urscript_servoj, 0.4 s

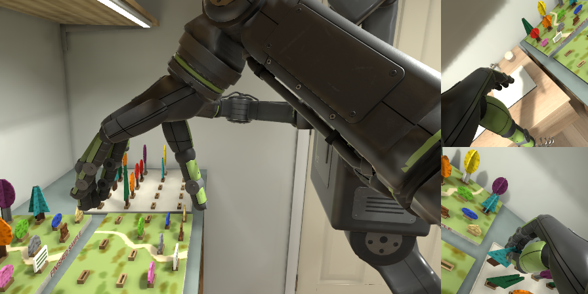R joints 86 37 -79 82 59 -61 39, 655 -169 1010, 14 3 -99, 98 17 14, 0, tips 15 40 124, 24 53 125, 7 52 125, -10 40 61, -21 40 55. L joints 114 89 -74 126 -89 92 -143, 358 360 1141, 0 0 -100, -100 0 0, 96, tips 15 12 123, 21 -106 124, 4 -106 125, -13 -107 122, -28 -104 102. Torso joints 408. Base. Camera 239 682 1282, 12 -96 -24, -99 -13 2
servoj([1.4950, 0.6469, -1.3714, 1.4250, 1.0229, -1.0680, 0.6821]) # right
rq_move(255) # right
set_thumb([0.015, 0.040, 0.124]) # right
set_index([0.024, 0.053, 0.125]) # right
set_middle([0.007, 0.052, 0.125]) # right
set_ring([-0.010, 0.040, 0.061]) # right
set_little([-0.021, 0.040, 0.055]) # right
servoj([1.9817, 1.5475, -1.2978, 2.1993, -1.5532, 1.6052, -2.4904]) # left
rq_move(0) # left
set_thumb([0.015, 0.012, 0.123]) # left
set_index([0.021, -0.106, 0.124]) # left
set_middle([0.004, -0.106, 0.125]) # left
set_ring([-0.013, -0.107, 0.122]) # left
set_little([-0.028, -0.104, 0.102]) # left
set_torso([0.408])
set_base([0.000, 0.000, 0.0000])

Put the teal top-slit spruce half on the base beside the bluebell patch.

servoj([1.4755, 0.7191, -1.3906, 1.8452, 0.8893, -1.2593, 1.0164]) # right
rq_move(253) # right
set_thumb([0.021, 0.079, 0.101]) # right
set_index([0.019, 0.034, 0.115]) # right
set_middle([0.004, 0.031, 0.112]) # right
set_ring([-0.010, 0.041, 0.056]) # right
set_little([-0.022, 0.041, 0.052]) # right
servoj([1.9778, 1.5493, -1.3015, 2.2020, -1.5575, 1.5991, -2.4899]) # left
set_torso([0.409])
